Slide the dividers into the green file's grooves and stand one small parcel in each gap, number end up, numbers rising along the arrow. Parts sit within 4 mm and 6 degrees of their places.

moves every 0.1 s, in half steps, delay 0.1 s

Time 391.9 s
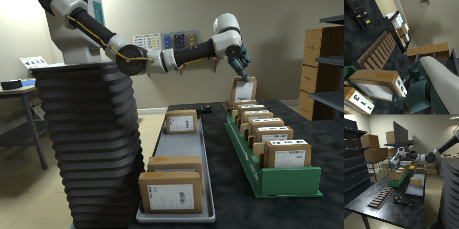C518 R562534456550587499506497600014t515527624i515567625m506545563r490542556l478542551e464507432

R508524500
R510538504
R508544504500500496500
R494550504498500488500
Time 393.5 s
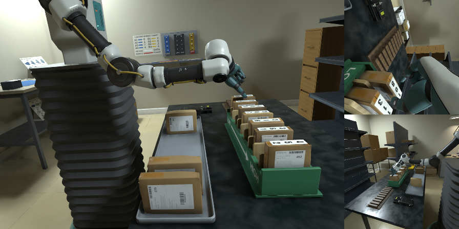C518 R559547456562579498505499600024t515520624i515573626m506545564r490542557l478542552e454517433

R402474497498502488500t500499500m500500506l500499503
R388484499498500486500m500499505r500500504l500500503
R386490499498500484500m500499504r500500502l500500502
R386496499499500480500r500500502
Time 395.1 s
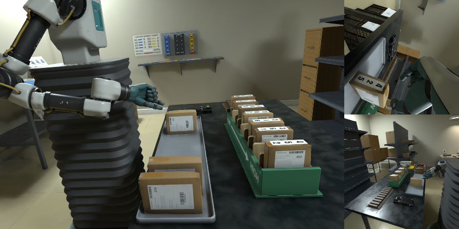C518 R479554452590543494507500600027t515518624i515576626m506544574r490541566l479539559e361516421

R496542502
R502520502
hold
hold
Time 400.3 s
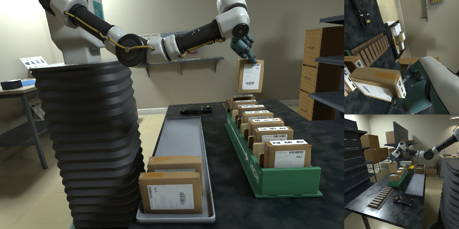C518 R564517447561579508489499599019t515523624i515569625m506545563r490542556l478542551e467500424

hold
hold
hold
hold
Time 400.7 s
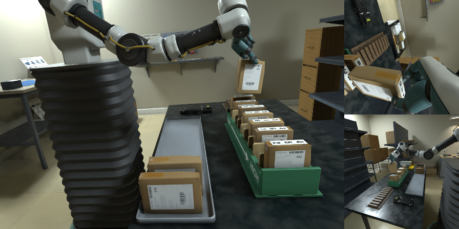C518 R564517447561579507489499599019t515523624i515569625m506545563r490542556l478542551e468500425

R496496502
R492494502
hold
hold
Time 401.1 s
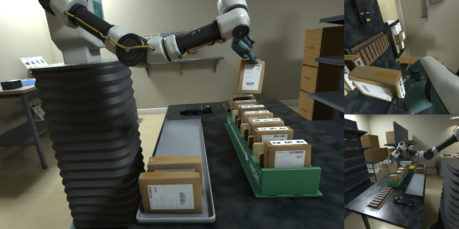C518 R564517447561579507489499599019t515523624i515569625m506545563r490542556l478542551e467500425

hold
hold
B501495497
B501485493
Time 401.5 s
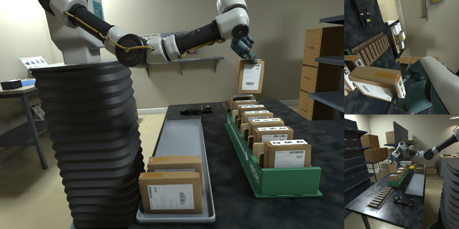C518 R564517447561579507489499599019t515523624i515569625m506545563r490542556l478542551e467501424

B502474487
R496498490500500500500t499510498r500501500 B503464482
B504456478
B504450475
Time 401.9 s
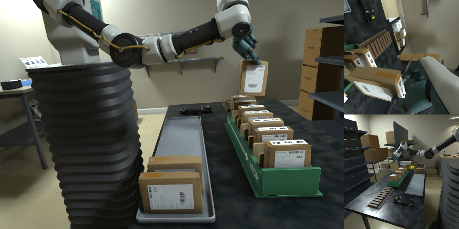C518 R562517431561579505493500600019t515523624i515569625m506545563r490543556l478542551e465501412

B505447473
B505446473
B504449475
B503455477
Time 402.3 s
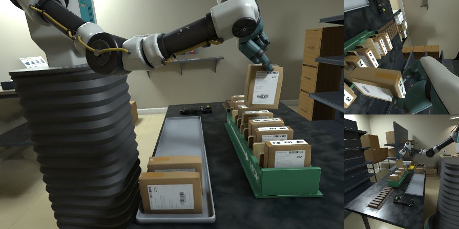C518 R557517395562579500500500600019t514523624i515569625m506545563r490543556l478542550e458501384

B503461480
B503470485
B502481490
B501492496
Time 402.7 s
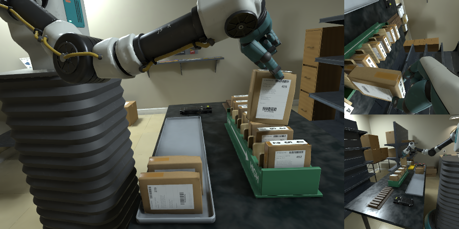C518 R550517369562579496506500600019t514523624i515569625m506545563r490543556l478542550e452501364

hold
hold
hold
hold
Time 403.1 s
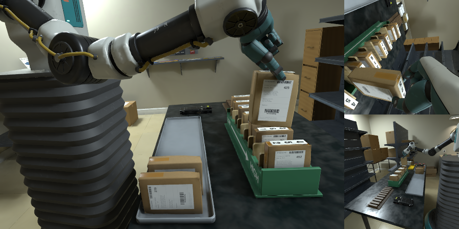C518 R550517367561579496507500600019t514523624i515569625m506545563r490543556l478542550e451501362

hold
R498496500
hold
hold
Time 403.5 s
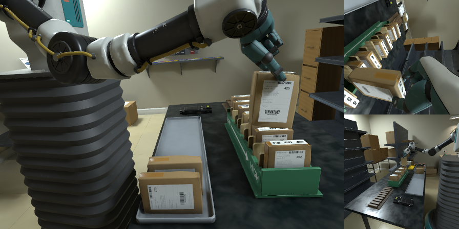C518 R550517366561579496507500600019t514523624i515569625m506545563r490543556l478542550e451501362

R500510506502500500500
R504528504t502510498
R510546502502500500500
R518554503
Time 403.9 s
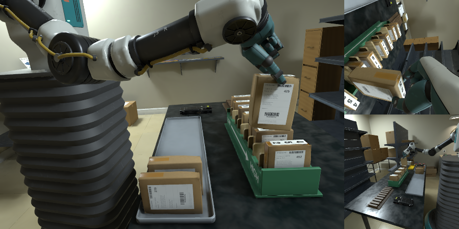C518 R550520366561579497507499600019t514523624i515569625m506545563r490543556l478542550e451501362

R520558501
R518554503
R510532502
R502508502
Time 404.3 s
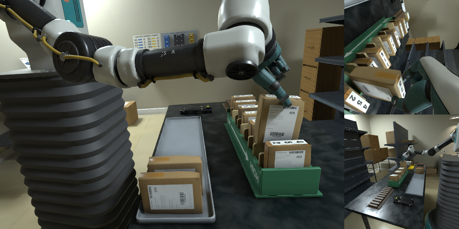C518 R554532366561579497507498600019t515523624i515569625m506545563r490543556l478542550e453500364

hold
hold
R504508500498498500500t500510498i502490498
R510520500496496500500
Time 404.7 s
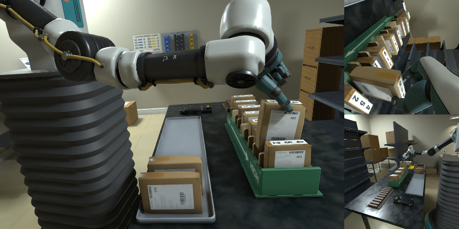C518 R555534366562579497507498600019t515523624i515569625m506545563r490543556l478542550e453500365

R512524500
R508526502
R504530502498500498500
R498536504498500496500
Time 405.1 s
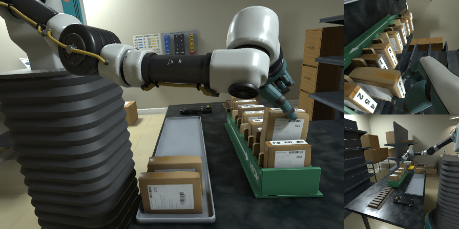C518 R557539366562579497505500600019t515523624i515569626m506545563r490543556l478542550e456497365

R488542506496500488500
R478548509495500482500
R478540507495500482500
R484524506496500488500t500508498i501492498
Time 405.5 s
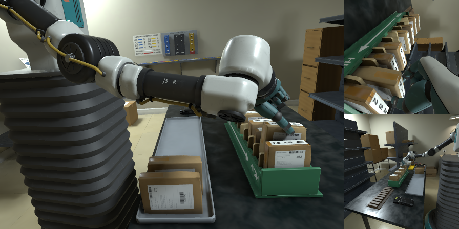C518 R556548366567574495505502600019t515523624i515569626m506545563r490543556l478542550e452503367

R492510504t500503500i500497500
R496504504t500499500i500501500
Rt500497500i500504500
R500498502t500496500i500505500
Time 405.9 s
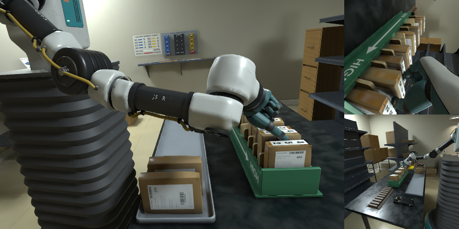C518 R554552367571570494505503600020t515522625i515570626m506545563r490543556l478542550e448507367

R500482502
R496464502t501503500i500499500m500499511r500497510l501497509
R480450499500500498500t500508499i500493499m500499510r500497509l501498508
R460446495t501513498i501488498m500500506r500498505l500499504
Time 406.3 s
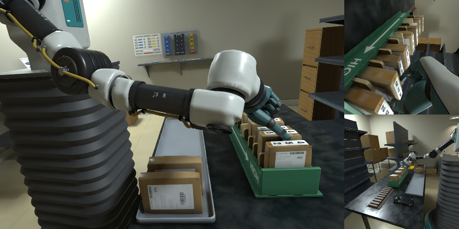C518 R554549366571570494505503600025t515519625i515574626m506544565r490542558l479541552e448507367

R432456486500500496500t501511498i501490498m500500497r500500497l500501498
R409470479500500494500t500498501i500503501m500500502r500500502l500500502
R391488477500500494500i499507501m500500502r500500502l500499503
R385498477500500492500t499493501m500501503r500500504
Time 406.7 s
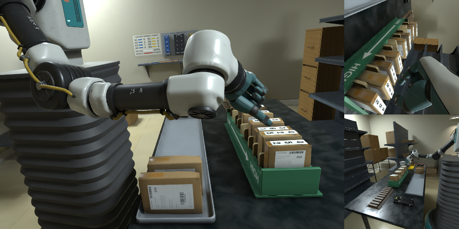C518 R542541364573569494506503600008t516530623i516563624m507543570r490540562l479540556e435515363

R387506477500500490500m500500502
R387510477500500490500
R385512477500500490500
R385512477502500490500
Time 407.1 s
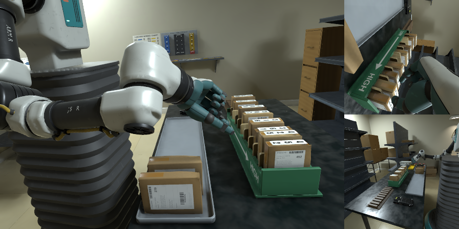C518 R519542358577564494506502600019t515524624i515571625m507543574r490540566l478539559e410521354

R387512475502500490500
R387514475500500492500
R389518475498500492500
R389524475500500492500
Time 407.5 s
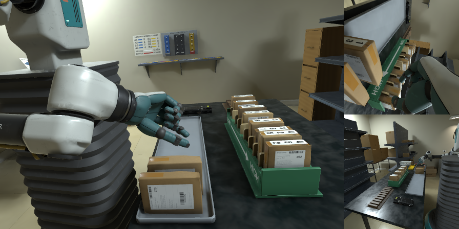C518 R496544353581559495506500600019t515523624i515571625m507543574r490540566l478539559e382514344

R397534477500500492500
R407546477500500492500
R426558482498500494500
R448564487498502496500
